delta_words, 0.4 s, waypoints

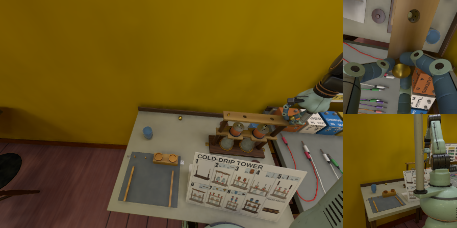R 502 472 342, 0 100 0, 41 1 91, 18, tips 0 -16 145, 18 -2 145, -8 16 145. Base. Head 6 52. Camera 1516, 0 79 62, 100 0 0

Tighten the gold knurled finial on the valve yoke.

R left 1 up 2 away 2 tipaway 0 open 12t500488501i509508501m489504501 B500500500
